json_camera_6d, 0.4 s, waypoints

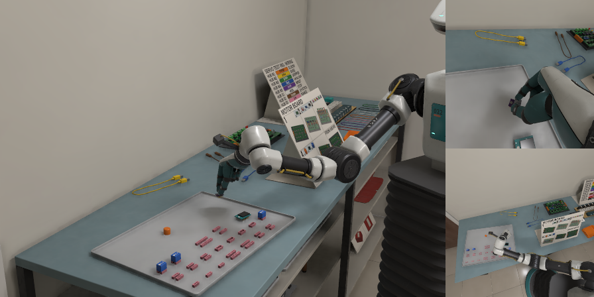R -7 126 1650, -30 93 21, -27 -30 92, 0, tips 15 36 124, 16 59 125, 6 44 66, -10 41 58, -21 40 53. Base. Camera 722, 0 -95 -31
{"arm": {"position": [-0.007, 0.126, 1.650], "rotation": [-0.916, -0.217, -0.336, -0.267, -0.295, 0.917], "gripper": 0.000, "thumb": [0.015, 0.036, 0.124], "index": [0.016, 0.059, 0.125], "middle": [0.006, 0.044, 0.066], "ring": [-0.010, 0.041, 0.058], "little": [-0.021, 0.040, 0.053]}, "base": [0.000, 0.000, 0.000]}

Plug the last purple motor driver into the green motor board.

{"arm": {"position": [-0.048, 0.035, 1.698], "rotation": [-0.890, -0.096, -0.447, -0.420, -0.211, 0.882], "gripper": 0.000, "thumb": [0.017, 0.051, 0.119], "index": [0.018, 0.045, 0.120], "middle": [0.006, 0.044, 0.064], "ring": [-0.010, 0.042, 0.057], "little": [-0.021, 0.041, 0.051]}, "base": [0.000, 0.000, 0.000]}
